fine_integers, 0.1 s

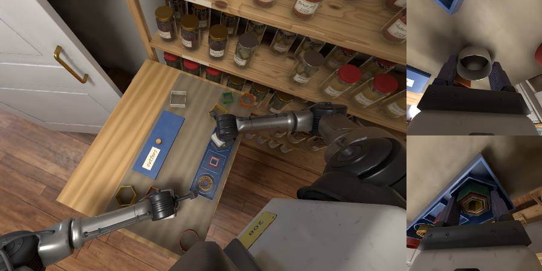R 306 -245 50, 0 0 -100, -8 -100 0, 62. L 259 86 44, 0 0 -100, -82 57 0, 66. Base. Camera 199 -35 794, 23 -21 -95, -67 -74 0
30649,-24508,5031,-31381,1280,-44,6203,25918,8583,4364,-14557,27825,24,6598,0,0,0

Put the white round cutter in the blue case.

30662,-24512,5052,-31369,1294,-64,7103,25930,8591,4389,-14554,27823,20,5175,1,0,0
